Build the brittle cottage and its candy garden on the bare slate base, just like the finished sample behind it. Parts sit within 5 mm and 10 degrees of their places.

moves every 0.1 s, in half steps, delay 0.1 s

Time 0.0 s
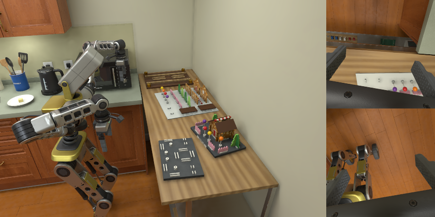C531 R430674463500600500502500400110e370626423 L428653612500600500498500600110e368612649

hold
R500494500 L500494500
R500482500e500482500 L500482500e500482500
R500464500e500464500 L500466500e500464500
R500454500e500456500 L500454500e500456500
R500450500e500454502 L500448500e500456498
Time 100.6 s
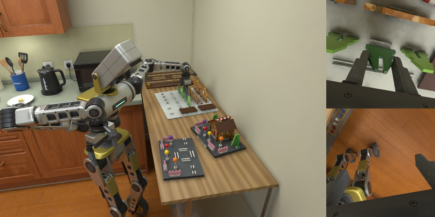C531 R439657422500600500452500413110e368609417 L538705658501600501526500403039e467645642

L499424436500502502500
L499444414
L497462400500502500500
L497478392498504500500
L497488390
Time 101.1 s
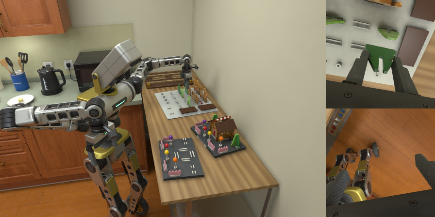C531 R439657422500600500452500413110e368609417 L538688637501600501524501403039e466643642

L499494388498502500500e524508496
L499498388500502500500e532512494
L497502388500504500500
L497506390
L499508390498502500500
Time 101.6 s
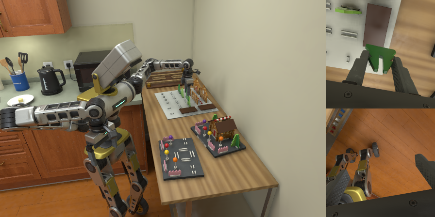C531 R439657422500600500452500413110e368609417 L537687606501600501521501402039e476645640

L499508390498502502500
L497510390498504502500
L497512388
L497512390500502500500
L499512390500502498500
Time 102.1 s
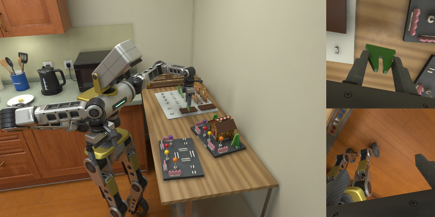C531 R439657422500600500452500413110e368609417 L536690576500600501519501402039e495648630

L499514390
L497514390500502500500e573514431
L497516392500504500500e569510421
L497516392e561514419
L497516392498502500500e555512413
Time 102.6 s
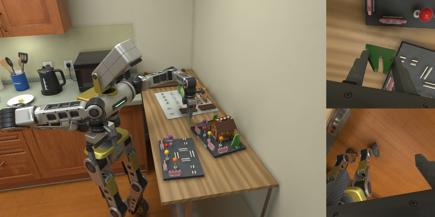C531 R439657422500600500452500413110e368609417 L535694545501600501516501401039e515653610

L497516390
L499518390500504500500
L499520392
L497520392
L497518392498502498500
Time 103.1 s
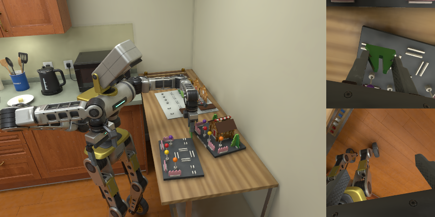C531 R439657422500600500452500413110e368609417 L535699515500600501514501401039e526656582

L497520392498504498500
L497520392
L499520392500502500500
L499520392500504500500
L499518396
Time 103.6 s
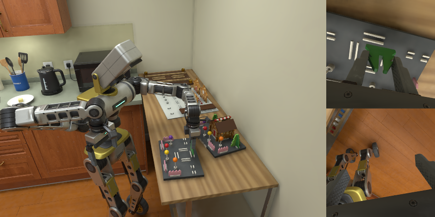C531 R439657422500600500452500413110e368609417 L534705485500600501512501401039e525658553

L499518408498502498500
L499512432
L499508458
L502504482
L502500494
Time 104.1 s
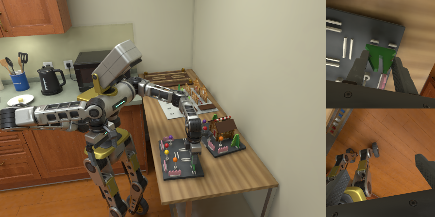C531 R439657422500600500452500413110e368609417 L533709466501600501511501401039e519658536

hold
hold
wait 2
L502500502
hold
hold
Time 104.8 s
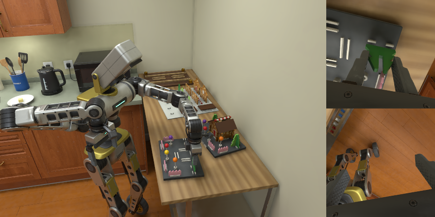C531 R439657422500600500452500413110e368609417 L534708466501600500511500401039e519658536

hold
L500506500498500502500
L498512500
L498516500
L500518500
L500516500
